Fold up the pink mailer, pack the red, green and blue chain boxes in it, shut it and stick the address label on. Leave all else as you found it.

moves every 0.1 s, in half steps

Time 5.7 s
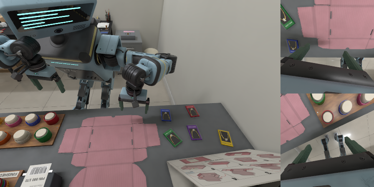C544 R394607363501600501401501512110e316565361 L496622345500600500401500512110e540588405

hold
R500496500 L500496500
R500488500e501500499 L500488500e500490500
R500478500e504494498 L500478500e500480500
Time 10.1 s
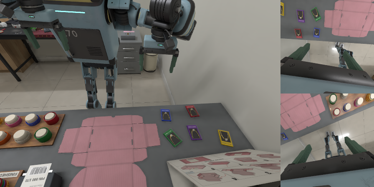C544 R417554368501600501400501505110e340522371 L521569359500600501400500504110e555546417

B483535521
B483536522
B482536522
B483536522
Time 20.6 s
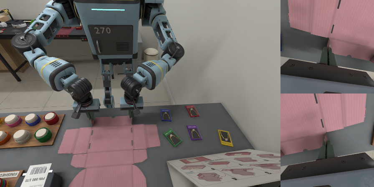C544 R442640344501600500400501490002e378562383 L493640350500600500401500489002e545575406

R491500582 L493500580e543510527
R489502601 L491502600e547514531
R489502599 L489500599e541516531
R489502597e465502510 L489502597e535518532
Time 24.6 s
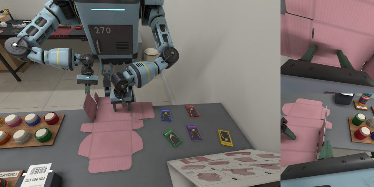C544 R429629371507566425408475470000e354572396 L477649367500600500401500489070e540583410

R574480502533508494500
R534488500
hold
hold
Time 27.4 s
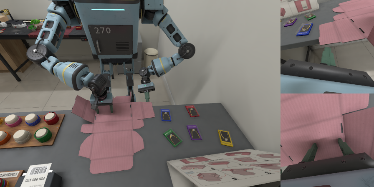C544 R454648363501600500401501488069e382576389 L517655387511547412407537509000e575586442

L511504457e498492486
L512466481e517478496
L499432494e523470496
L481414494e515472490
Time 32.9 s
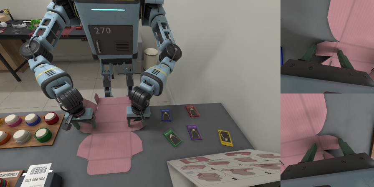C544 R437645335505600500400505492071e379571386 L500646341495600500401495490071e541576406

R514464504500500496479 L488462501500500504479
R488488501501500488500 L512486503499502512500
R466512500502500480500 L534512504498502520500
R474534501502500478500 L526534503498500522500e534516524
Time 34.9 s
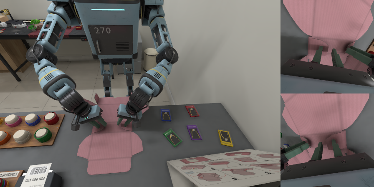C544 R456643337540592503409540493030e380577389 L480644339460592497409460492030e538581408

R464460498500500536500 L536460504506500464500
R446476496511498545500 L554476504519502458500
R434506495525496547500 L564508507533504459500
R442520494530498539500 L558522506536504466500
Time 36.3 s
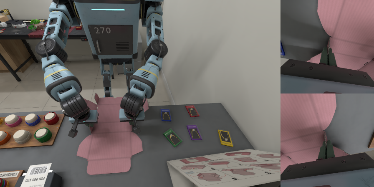C544 R443642336499598522400501492002e399567384 L494643341498598522400500491002e521569398

R499496490478498500500 L505496492476498497500e567512511
R499496490476500499500 L505494492474498497500e569510514
R499498492478500500500e454496497 L505496492476500497500e551508512
R497500492478500500500 L503498492478500498500
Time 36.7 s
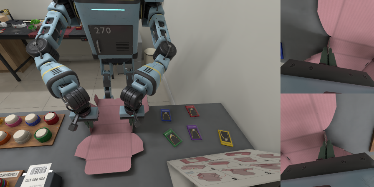C544 R443641334500600506400500491002e389567384 L494642339499600507401500490002e532572401

R497498490478500498500 L503496492478500498500
R497498492478500498500 L503496492476500497500
R497498494476500499500 L503496494474500497500
R497500494474500499500 L503496494474500497500
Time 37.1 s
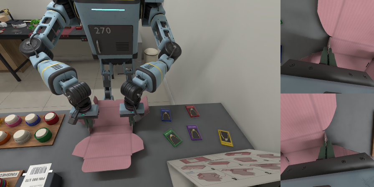C544 R443639332501600490400500491002e382567384 L494641338500600491401499490002e540573403

R498500496476500499500 L504496496474500495522
R498500500474500499500 L504498500474498495500
R497500506470500499500 L502498504478500498518
R499502512460500496500 L499498508500500500500
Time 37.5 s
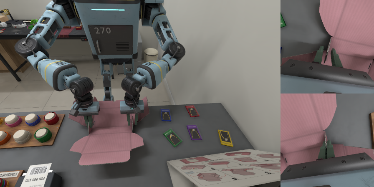C544 R443638332502595468400499492002e376568386 L495640338503596474401500490026e546575407

R498502518452498495500 L499498510522500502500
R498504518454498495500e464518520 L495498510532500503500
R500506516462498496500e476518515 L497498510534500504500
R501506510480498498500 L499496512534500504500
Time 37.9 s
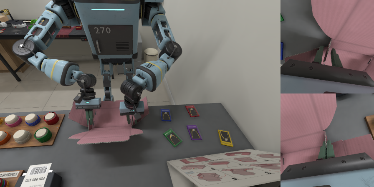C544 R442638335505580441400500491002e368571389 L494640340501600496401500489026e540573404

R501506506 L499498512534500504500
L499494510534500504500
R502506502500500500500 L499496512532500503500
L499496508520500502500
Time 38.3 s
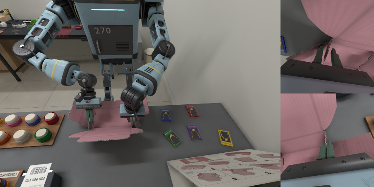C544 R442638335505580440400500492002e368572390 L494639343498598520401500489026e530570400

L500498502506500501475
hold
hold
hold
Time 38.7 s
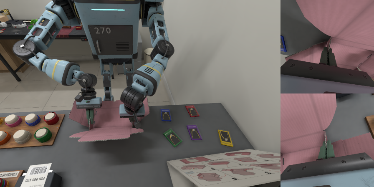C544 R443638336505580440400500491002e368572390 L494639343497598520401499490003e529570399

R498506502500500500528 L502502498500500498500
hold
hold
hold
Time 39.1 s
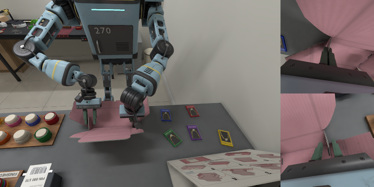C544 R442639336505580440400500491030e368572390 L494639343498598521401500489002e528570399

R500494504500498500500 L502502500
R499470524502494502500 L502502502490500499500
R497446544508490505540 L501504506478500498500e555510516
R499446548515478512500 L501508512466500496500
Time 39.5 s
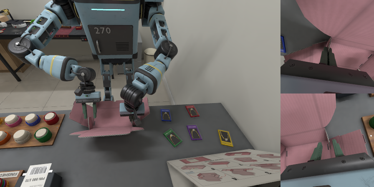C544 R442631342507582443401498485041e365569390 L494639344499599511401500489002e534571401

R501458542522464519500 L500510514458500495500
R502474536531450528500 L498514516452500495500
R501480530539438532540 L498516518450500495500
R501488526541432531540 L498518518448500494500
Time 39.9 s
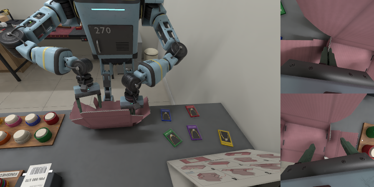C544 R442625349507594467417487446091e364559386 L494641347503597475401500489002e549575409

R501492524539430526500 L498520516450500495500e538524534
R501502524538426520500 L497514512468500497500
R502508520537424514500
R502514518535426510500e531492489 L500506500500500500500
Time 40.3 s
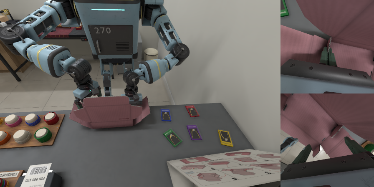C544 R443626354503600497459498409110e368554383 L493642349505590456401500489002e555579414

R502516516532430505500
R503522512524448505500
R501528506514470504500
R498530502
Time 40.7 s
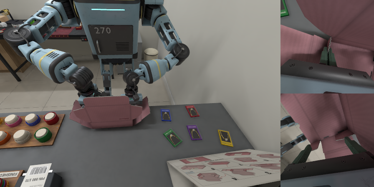C544 R443631357499599512491512401110e375556382 L493642349505590456401500489002e555579414

R498530500500496500500
R500520500
R500518502502500500500
hold
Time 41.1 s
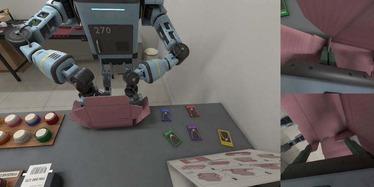C544 R443632357499600510491510401109e375557382 L493642349505589455401500489002e555579414

hold
R498516500 L500504498502502500528
hold
L500502496502500500500
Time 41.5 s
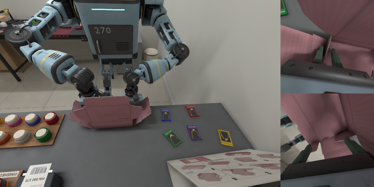C544 R443632357499600509491509401109e375557382 L493643350504590456400500490030e555579414

hold
L498496498
L494466517500506496500
L487436541499516492504
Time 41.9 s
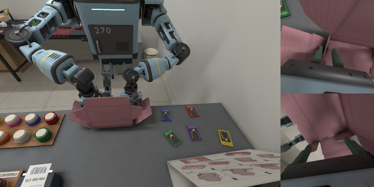C544 R443632356499600509491509401109e375557382 L493640351505590456400501491030e555578414

L476430558496534481500
L464444570495550469500e502468482
L455464578495566457500e487468472
L453480581492578449504e473474469
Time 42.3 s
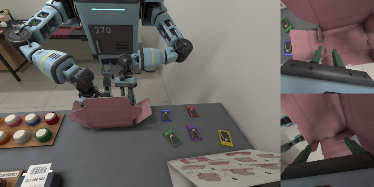C544 R443632356499600509491509401109e375557382 L484627368507586450409526532038e557572411

L459500580488582442500e461482470
L468516573482578440500e451490468
L477534566478572439500e441498471
L484546559478564441500
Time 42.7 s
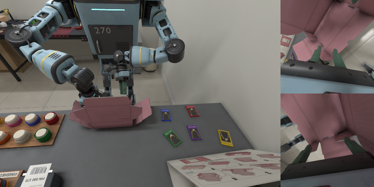C544 R443632357499600509491509401109e375557382 L478631383510576436452560564038e547570404

L489554543479552451500
L493564527484538464500
L497572512492522479500
L498574496497510492500
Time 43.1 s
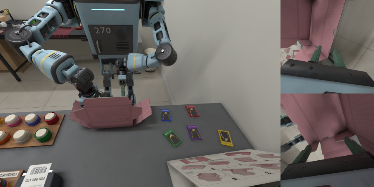C544 R443632356499600509491509401109e375557382 L477645389508564424492577564038e536575403

L503550472e508526517
L505516452502500500492e517502506
L507484458
L503464476500500500482
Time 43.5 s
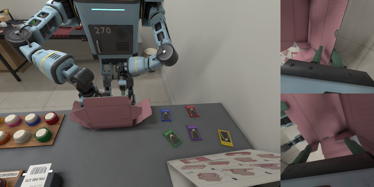C544 R443632356499600509491509401109e375557382 L478647382508564424493577564024e538576405

L499464490500500500500
L499474492500500500483
L499486494504500500500
L503494494510500501500
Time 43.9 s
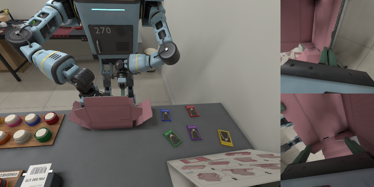C544 R444633356499600509492509401110e375557382 L477642381508565425494576565004e540573403

L503496490536500504500
L504492484562498505500
L504488478576498506500e544454499
L505490474580498509500e537488510
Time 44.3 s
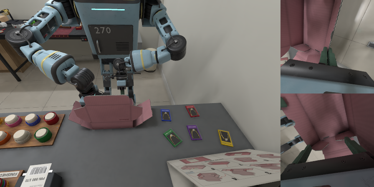C544 R444633357499600510492510401110e375557382 L478639377505591458492542590004e547565402

L505496472580498509500e516520516
L505502472578498509500e487538511
L505508474574498508500e464530498
L504512486550498505500
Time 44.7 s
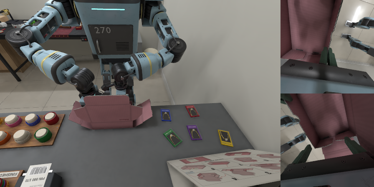C544 R444633357499600510492510401109e375557382 L478637371499600509490491599004e546568404

L502514498522498502500
hold
hold
R494524501488502499500
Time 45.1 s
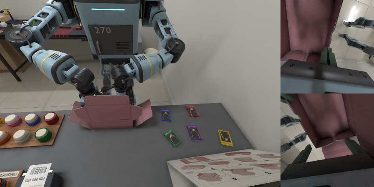C544 R444633356499600508492508401109e375557382 L478637371499599512490488599004e544569403

R494532503474502497500
R496528504482502498500
R496520502498502502493
R494516499
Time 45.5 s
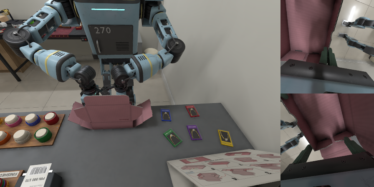C544 R443635356501600493492493401107e372557383 L478637371499599512490488599004e544569403

R494516499 L502516504504500500520
hold
L500512504504498500500
hold
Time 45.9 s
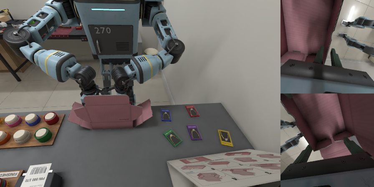C544 R443635356501600493492493401104e372557383 L478639372499599513490486599024e544570403

L500494498
R496516500 L504464496494496499500
L511430495486488498496
L521424496480472500500
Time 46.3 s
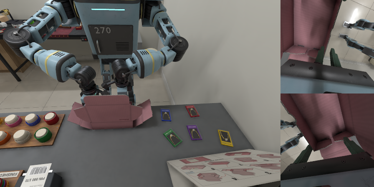C544 R443635356500600494492494401104e372557383 L479631371499600508486492599020e547566403

L532438500476458501500
L546454499472444503500
L557466498469434505496
L563476491469430509500
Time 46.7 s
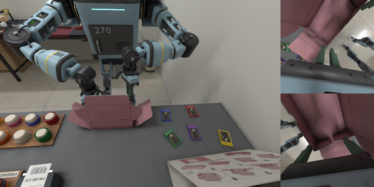C544 R443635356500600493492494401104e372557383 L490619371498599483443513581016e561563409

L568482485468430513500e563500547
L575490476468430517500e564502555
L580498469467432523500
L587504461467434527500
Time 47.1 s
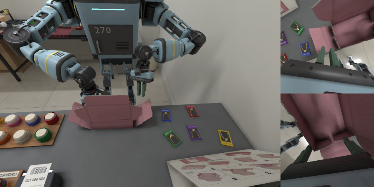C544 R443635356500600493492494401104e372557383 L507617366500591459409517539016e574564421

L591508458467434529500
L591508456467434529500
L587508459469438527500
L553506474480462518500
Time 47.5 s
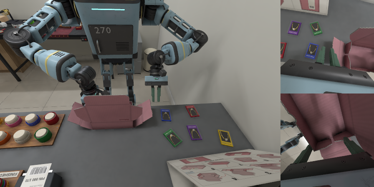C544 R443635356500600494492494401103e372557383 L526618358506580440400501492016e583568435

L519504490
L502502496498498500500
hold
hold
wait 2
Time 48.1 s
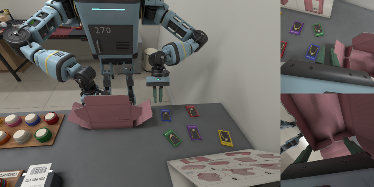C544 R443635356500600494492494401103e372557383 L527618357507579439401500489016e584568437

L498502498
L496502496
hold
hold
hold
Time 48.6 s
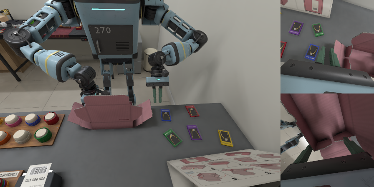C544 R443635356500600494492494401103e372557383 L526618357507579439401500489016e584569437

L506528485500502500500e498502496
L511554471500504500500e493510493
L512564467502504500500
L502556468500504500500
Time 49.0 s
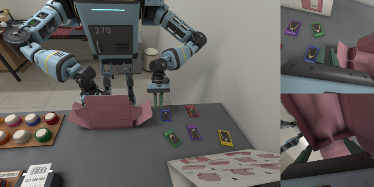C544 R443635356500600494492494401104e372558383 L528626354506579439400500491016e582571436

L462522478
L423486487500500500503
L415466491
L418472497502502500503e459506455
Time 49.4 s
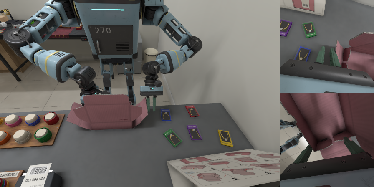C544 R443635356500600494491494401104e372558383 L518627349505578438400500492018e575575429

L432474497e462500460
R498514504 L440474497502500500504e464500464
R498514504506500499500 L452480497
L464488496500500500511
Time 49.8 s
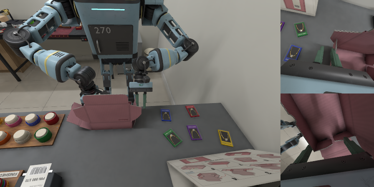C544 R443635356500600494491494401104e372557383 L505621349505579439400500492023e567575421

L470500497
L472514497500502500512
L474524497
L476528497500500500514
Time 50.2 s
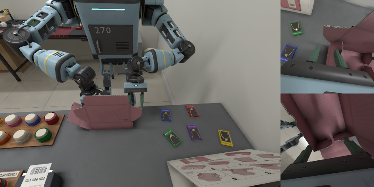C544 R443635356501600494491494401104e372557383 L498622348505579438400500492046e563577418

L482534498
L484534498500502500511
L492534499
L492530499
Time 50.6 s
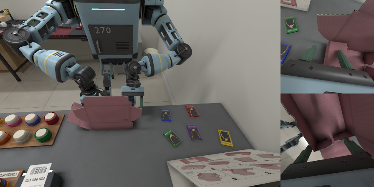C544 R443635356501600493492493401104e372557383 L495628348505578438400500493070e559581418

L492530499502500500500
L492532499502500500493
L492530499e490508497
L494532499502500500485e492506497
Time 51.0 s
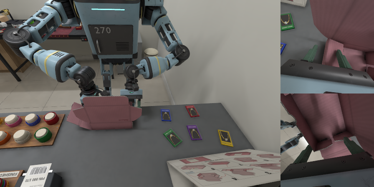C544 R443635356501600493492493401104e372557383 L493633348505578438400500492062e557583419

L494532499
L500532498500500498493
L506546499500500498500
L510556499502500500488
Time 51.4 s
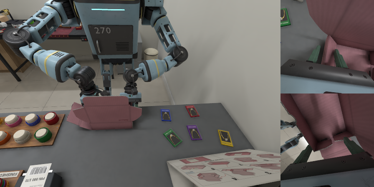C544 R443635355501600493492493401104e372558383 L492640348504578438400500493046e556585419

L510544499
L508518499500500498488
L506504499
L510502499500498498489
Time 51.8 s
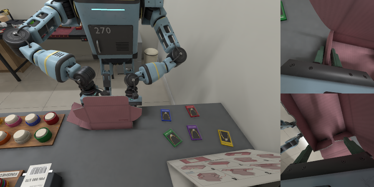C544 R443635355501600493492493401104e372558383 L493645348504579439400500493023e555587421

L512500499495496493500
L512498497489492491500
L510498497491494493500
hold
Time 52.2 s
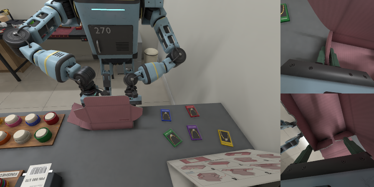C544 R443635356501600494492494401103e372558383 L493645348507577436400502491014e555588421

L508500497496498496497
L508500497496498496493
L508502497496498498493
L508502497496498498494
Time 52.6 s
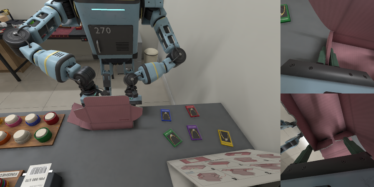C544 R443635356501600494492494401103e372558383 L494645348508576436400502490011e555588421

L508502497496498496495
L508502497496498496495
L508502497496498496495
hold
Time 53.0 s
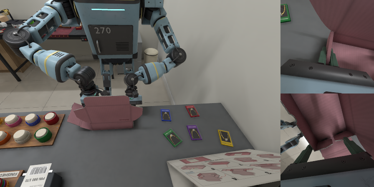C544 R443635356501600494492494401103e372558383 L494645348507576436400502490009e555588421

hold
hold
hold
hold
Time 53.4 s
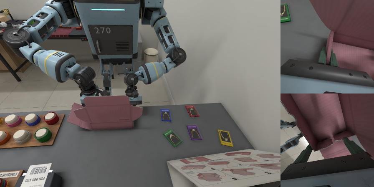C544 R443635356501600494492494401103e372558383 L494645348508576436400502490009e555588421

L506502497
L506510497498498496507
L506526497e494504499
L506534497
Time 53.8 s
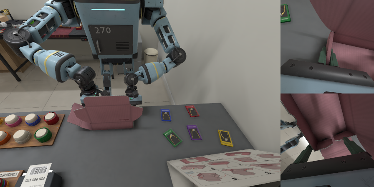C544 R443635356501600493492494401104e372558383 L494645348507576435400502490009e555588421

L508534497500498496507
L508534499
L508534497
hold
